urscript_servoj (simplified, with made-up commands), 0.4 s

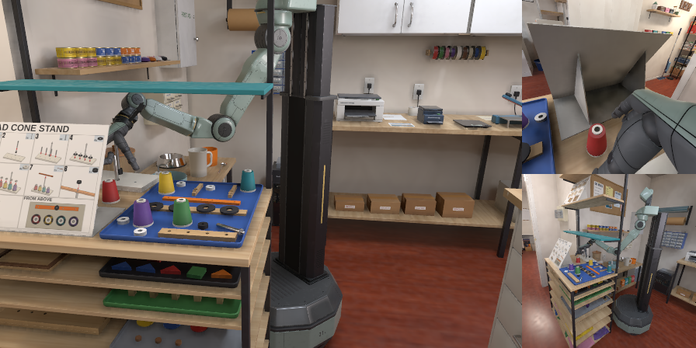R joints 9 29 87 29 -79 7, 753 39 952, 2 50 -87, 100 -4 0, 82, tips 20 -12 148, 20 125 148, 8 52 90, -13 49 80. Torso joints 647. Base. Camera 1096 1293 1327, -57 -76 -31, -80 60 0
servoj([0.1604, 0.5053, 1.5235, 0.4996, -1.3845, 0.1275])
rq_move(73)
set_thumb([0.020, -0.012, 0.148])
set_index([0.020, 0.125, 0.148])
set_middle([0.008, 0.052, 0.090])
set_ring([-0.013, 0.049, 0.080])
set_torso([0.647])
set_base([0.000, 0.000, 0.0000])

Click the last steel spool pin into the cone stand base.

servoj([0.1156, 0.4355, 1.6111, 0.5647, -1.3417, 0.1079])
rq_move(117)
set_thumb([0.020, 0.002, 0.149])
set_index([0.020, 0.111, 0.150])
set_ring([-0.013, 0.048, 0.079])
set_base([0.000, 0.000, -0.0005])
